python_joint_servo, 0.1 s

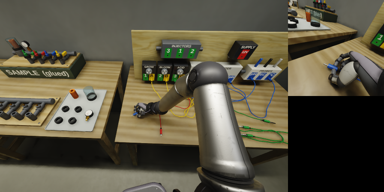R joints 118 15 9 103 -63 28 57, 520 -50 5, -8 56 -83, 99 15 0, 2, tips 14 27 90, 18 47 92, 5 37 55, -8 34 50. Torso joints 711. Base. Head -12 48. Camera 128 -18 602, 66 -14 -74, -21 -98 0
arm.servo_j([2.066, 0.254, 0.160, 1.789, -1.097, 0.485, 1.001])
arm.gripper.move(0.002)
arm.move_thumb(0.014, 0.027, 0.090)
arm.move_index(0.018, 0.047, 0.092)
arm.move_middle(0.005, 0.037, 0.055)
arm.move_ring(-0.008, 0.034, 0.050)
torso.move(0.711)
base.move(0.000, 0.000, 0.000)
head.move(-0.209, 0.836)

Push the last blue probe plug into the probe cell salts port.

arm.servo_j([2.079, 0.256, 0.161, 1.796, -1.101, 0.478, 1.007])
arm.gripper.move(0.000)
arm.move_thumb(0.015, 0.037, 0.086)
arm.move_index(0.017, 0.038, 0.087)
arm.move_middle(0.005, 0.037, 0.053)
arm.move_ring(-0.008, 0.034, 0.049)
